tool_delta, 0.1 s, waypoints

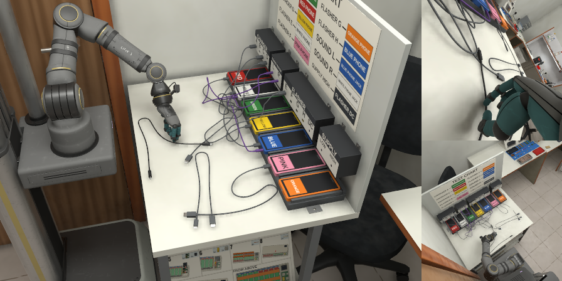R -145 947 1125, -15 98 -9, 54 0 -84, 6, tips 15 24 90, 19 49 105, 5 36 62. Base. Camera 1760, -1 65 76, 100 1 0

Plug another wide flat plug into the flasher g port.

R477492505500501501501t500499500i498501500m500500500 B500499500
